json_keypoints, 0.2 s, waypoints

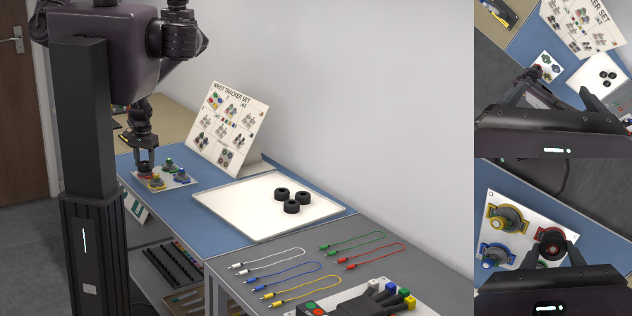R 352 69 54, 0 0 -100, 13 99 0, 53. L 440 -48 501, 0 0 -100, 0 -100 0, 110. Base. Camera -1547 -992 971, 87 32 -38, 34 -94 0
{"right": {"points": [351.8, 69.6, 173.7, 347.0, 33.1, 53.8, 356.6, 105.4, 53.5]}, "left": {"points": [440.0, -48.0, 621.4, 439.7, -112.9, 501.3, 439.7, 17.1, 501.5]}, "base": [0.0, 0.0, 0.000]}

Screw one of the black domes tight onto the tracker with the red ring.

{"right": {"points": [351.6, 69.8, 167.7, 347.2, 38.2, 47.8, 356.1, 100.8, 47.6]}, "left": {"points": [439.9, -48.3, 621.4, 439.7, -113.2, 501.3, 439.7, 16.8, 501.4]}, "base": [-0.1, -0.1, -0.001]}
